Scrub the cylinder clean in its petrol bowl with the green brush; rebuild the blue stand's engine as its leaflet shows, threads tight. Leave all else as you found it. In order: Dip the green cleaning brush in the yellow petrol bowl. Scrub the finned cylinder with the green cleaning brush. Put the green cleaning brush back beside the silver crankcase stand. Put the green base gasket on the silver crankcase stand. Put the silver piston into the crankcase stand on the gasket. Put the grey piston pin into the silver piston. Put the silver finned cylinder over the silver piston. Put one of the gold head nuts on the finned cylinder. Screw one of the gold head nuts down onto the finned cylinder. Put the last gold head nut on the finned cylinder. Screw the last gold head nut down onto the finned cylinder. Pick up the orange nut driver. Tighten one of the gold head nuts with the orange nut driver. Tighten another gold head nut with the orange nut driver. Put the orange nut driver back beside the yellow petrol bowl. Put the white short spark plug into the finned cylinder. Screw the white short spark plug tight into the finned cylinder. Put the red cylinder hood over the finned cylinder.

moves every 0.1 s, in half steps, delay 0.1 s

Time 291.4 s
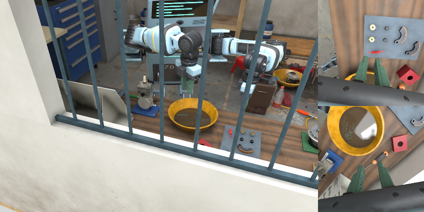C537 R531649475500600500558500418030e475610526 L595673478500600500452500412016e642634539

R438504521 L434518455502460504540
R421506527 L417522443502448504540
R407508533500500500500 L408526436501442506531e413502446
R398510538e380498520 L403526433501438506500e404502451
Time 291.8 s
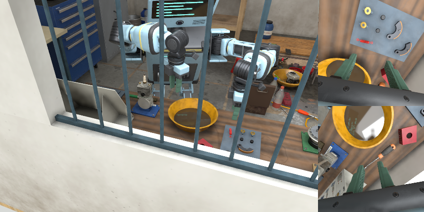C537 R517650480500600500558500418030e459607527 L580677468497600501484500401071e631634530

R394510541e382512522 L403526433501438506500e396508456
R394510539e391514529 L403528433499440506500e391514461
R398510536e397518534 L408526434496442504500e386516469
R405508535e407534529 L416524439496446504500e381516480
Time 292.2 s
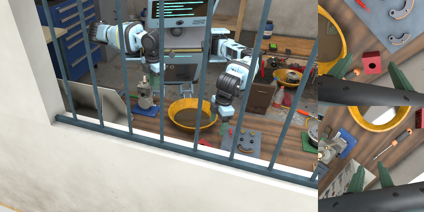C537 R494653488500600500558500418030e433608532 L559683453493600499530501404081e608636520

R402508536 L432528450496454504500
R396510538 L451534463498466502500
R396510540 L473526479498482500500
R394510541 L489512491498494500500
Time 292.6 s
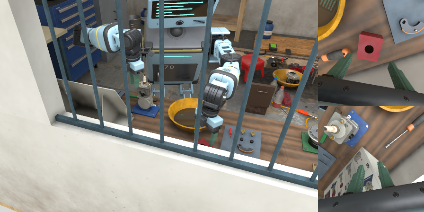C537 R472655496500600500558500418030e413614540 L546689443492600495557501418081e585641516

R396510538 L500502498
R400510538e433548560
R415508532
R438506523
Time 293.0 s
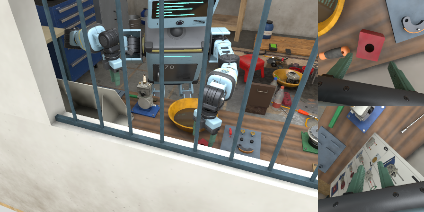C537 R449657504501600500558500418030e396623553 L545690443492599494558500419081e582642516

R457504515
R469502510
R481502506
hold
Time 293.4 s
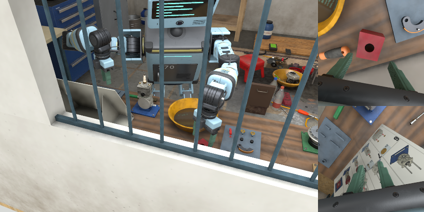C537 R440658507500600500558500419030e390628560 L545690443492599494558500418081e582642516

hold
hold
hold
hold
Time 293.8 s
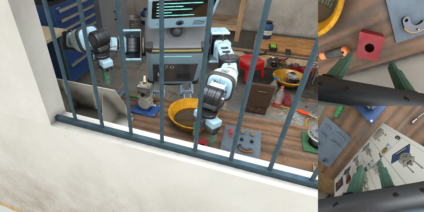C537 R440658507500600501558500419030e389629561 L545690443492599494558500418081e582642516

hold
hold
L498500500
hold
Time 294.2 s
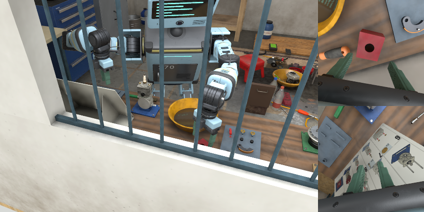C537 R440658507500600501558500419030e389629561 L545690443492599494558500418081e582642516

hold
hold
L503522506
L506544513
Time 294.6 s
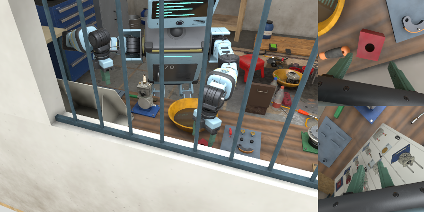C537 R440658508500600501558500419030e389629561 L545692443492599494558500418081e584642516

R500500500 L508550513
L505544509
L501538506
L498534502
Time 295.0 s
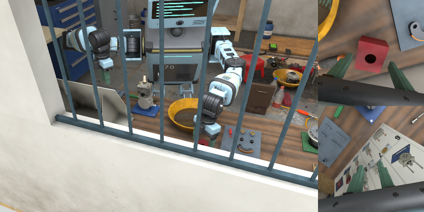C537 R440658508500600501558500419030e389629561 L546702446491599494558500418081e590647516

L500530500
L502526500
L502516500
hold
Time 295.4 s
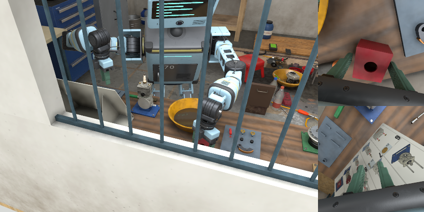C537 R440658508500600501558500419030e389629561 L546707446491599494558500418081e591650515

hold
L498500500500500500460
L500500500500500500460
L500500500500500500460
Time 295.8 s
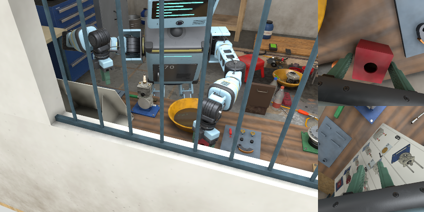C537 R440658508500600501558500419030e389629561 L546707446491599494558500418072e590650515

L500500500500500500460
L500500500500500500490
L500500500500500500490
L500500500500500500490
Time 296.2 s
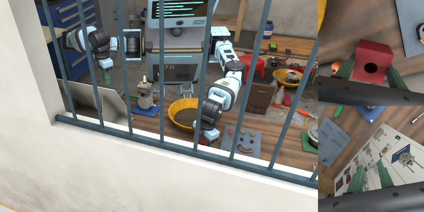C537 R440658508500600501558500419030e389629561 L546707446491599494558500418063e591650515

hold
hold
hold
hold
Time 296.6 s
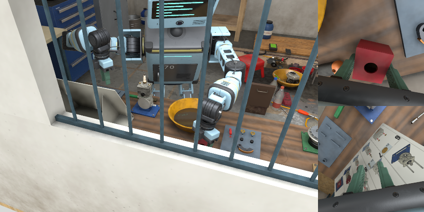C537 R440658508500600501558500419030e389629561 L546707446491599494558500418063e590650515

Le500490502
hold
Le496482500
L498498502
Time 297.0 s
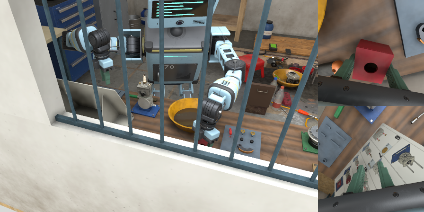C537 R440658508500600501558500419030e389629561 L546707446491599494558500418063e590648516

L496482504
L493464509500504500500
L481448524500510500500e513464505
L467436542500518500500e517454506
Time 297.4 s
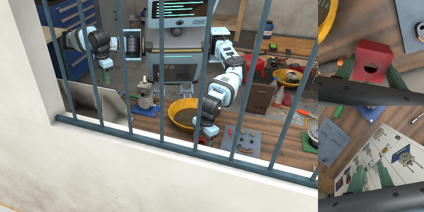C537 R440658507500600501558500419030e389629561 L544700448491599494555500416063e592643516

L456424556500524500500e513446509
L451418562500526500500
L449416566500526500500
L447416567502526500500
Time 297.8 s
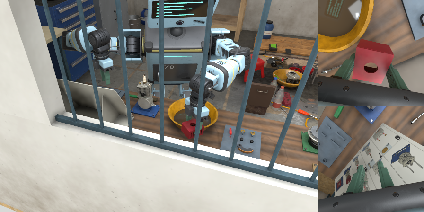C537 R440658508500600501558500419030e389629561 L534683461491599495538499408063e594631518

L447416565502526500500
L447416565500528500500e482454514
L448420569500528502500e482452516
L444426573500528500500e476458517
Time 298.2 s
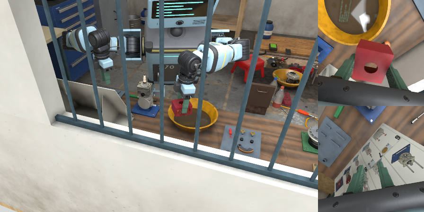C537 R440658508500600501558500419030e389629561 L522665476490599498518500402063e591621521

L440436575502528500500e468464516
L437444580502528500500
L433456584500526500500
L430464589500528500500
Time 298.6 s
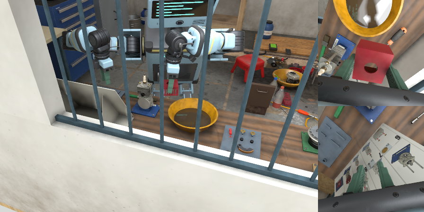C537 R440658507500600501558501419030e389629561 L510653491490599500500500400063e585615524

L430474591500528500500e454478518
L428480591500526502500e450476520
L428482589500526502500
L433484584500526500500
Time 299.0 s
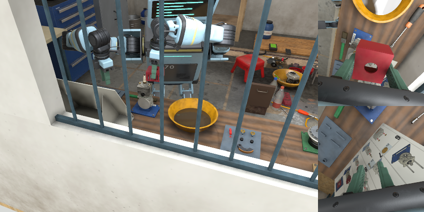C537 R440658508500600501558500419030e389629561 L492647513490599502477499403063e572609529

L449500566502520500500
L465516544502512500500e475494513
L482516520e491492509
L495506507500502502500
